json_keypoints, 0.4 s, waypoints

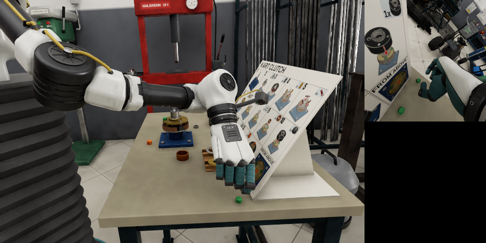R 240 -695 889, 0 1 -100, -64 -77 0, 13, tips 17 27 107, 17 67 108, 6 43 74, -10 40 66, -21 39 60. Base. Camera -140 -889 1185, 70 64 -32, 66 -75 -5
{"arm": {"points": [240.3, -695.8, 1009.0, 250.6, -682.4, 889.1, 229.3, -707.8, 889.0], "thumb": [17.3, 26.9, 106.7], "index": [17.3, 66.8, 107.6], "middle": [6.4, 43.4, 73.9], "ring": [-9.7, 39.7, 66.3], "little": [-20.9, 39.2, 59.7]}, "base": [0.0, 0.0, 0.000]}

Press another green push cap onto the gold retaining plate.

{"arm": {"points": [239.7, -696.1, 999.6, 250.3, -682.8, 879.7, 228.7, -708.3, 879.5], "thumb": [17.5, 26.7, 106.0], "index": [17.2, 66.7, 107.5], "middle": [6.3, 43.2, 73.3], "ring": [-9.7, 39.7, 66.4], "little": [-20.7, 39.2, 59.7]}, "base": [-0.1, 0.0, 0.000]}
